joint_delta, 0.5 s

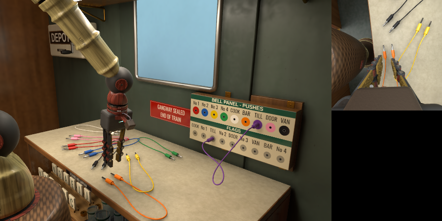R joints -7 -16 36 122 18 41 -113, 355 99 106, -6 20 -98, 96 28 0, 28. Torso joints 188. Base. Camera 156 -710 486, 43 87 -25, 90 -44 1

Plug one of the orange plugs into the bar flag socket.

R493512518507520469467500 T502 B500500500
